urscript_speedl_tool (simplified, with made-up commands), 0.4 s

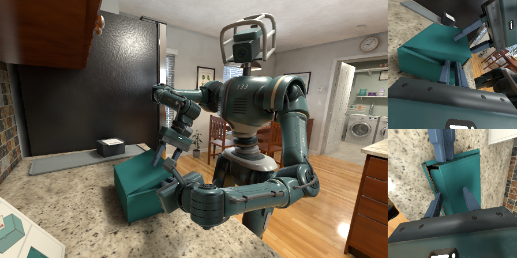R -98 234 552, -41 88 -26, -74 -48 -47, 49. L -68 256 473, -48 25 84, 80 -26 53, 13. Base. Camera 1266, 1 19 98, 100 -3 0

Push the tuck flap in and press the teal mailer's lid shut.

right: speedl(in_tool([0.000, -0.012, 0.001, 0.04, 0.00, 0.00]), a=5)
right: rq_move(142)
left: speedl(in_tool([0.000, 0.000, 0.000, 0.00, 0.00, 0.00]), a=5)
left: rq_move(225)
set_base([0.000, 0.000, 0.000])
